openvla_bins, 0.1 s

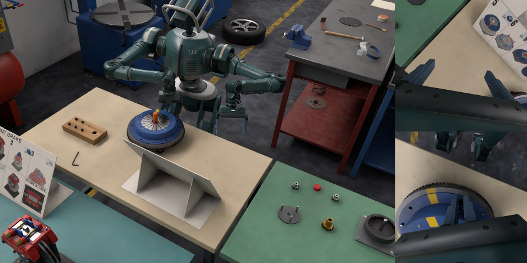R -153 -108 1994, -4 77 63, 100 0 7, 12. L 151 5 1678, -4 97 25, -100 -4 -4, 110. Base. Camera 1277, 5 -77 -63

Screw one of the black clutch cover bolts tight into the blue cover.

129 128 128 127 143 141 1 128 128 128 128 128 128 255 128 128 128
